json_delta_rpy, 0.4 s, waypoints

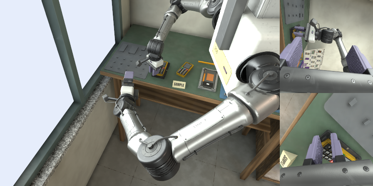R 304 -313 898, 0 0 -100, 55 -84 0, 21. L 445 -81 1045, -12 -99 0, 0 0 100, 94. Base. Camera 433 661 1787, -3 -67 -74, -100 4 1

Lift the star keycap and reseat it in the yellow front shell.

{"right": {"position": {"x": -1.3, "y": -1.1, "z": -3.6}}, "left": {"position": {"x": 0.0, "y": -0.1, "z": 0.0}}, "base": {"forward": -0.1, "left": -0.2, "turn_left": 0.0}}
